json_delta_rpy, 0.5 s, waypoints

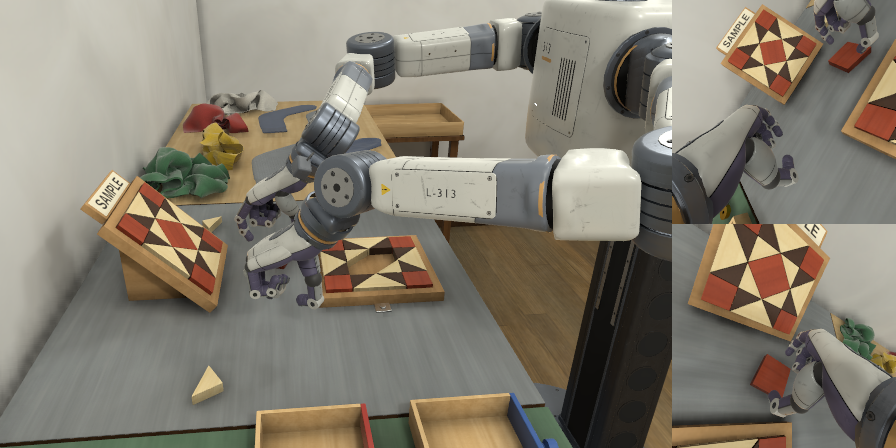R 621 35 39, 0 0 -100, 95 -32 0, 42, tips 15 8 118, 15 86 119, 6 43 74, -10 40 66, -22 39 60. L 598 266 57, 0 1 -100, -88 47 0, 19, tips 17 -23 107, 17 -71 108, 6 -44 74, -10 -40 66, -21 -39 59. Camera 587 899 475, -8 -90 -43, -100 9 0

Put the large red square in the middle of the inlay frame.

{"right": {"position": {"x": 0.0, "y": -0.2, "z": -0.9}, "rotation": {"roll": 0.0, "pitch": 0.0, "yaw": -0.5}, "thumb": {"thumb_x": -0.1, "thumb_y": -0.1, "thumb_z": 0.0}, "index": {"index_x": 0.0, "index_y": -0.1, "index_z": 0.0}, "middle": {"middle_x": 0.0, "middle_y": -0.3, "middle_z": -1.4}, "little": {"little_x": 0.1, "little_y": 0.0, "little_z": 0.1}}, "left": {"position": {"x": 85.8, "y": 89.8, "z": -11.7}, "rotation": {"roll": -0.4, "pitch": 0.2, "yaw": 13.0}, "thumb": {"thumb_x": -0.1, "thumb_y": 0.4, "thumb_z": -0.1}, "index": {"index_x": -0.4, "index_y": 0.0, "index_z": -0.1}, "middle": {"middle_x": 0.0, "middle_y": -0.2, "middle_z": -0.4}, "little": {"little_x": 0.2, "little_y": 0.1, "little_z": 0.1}}}
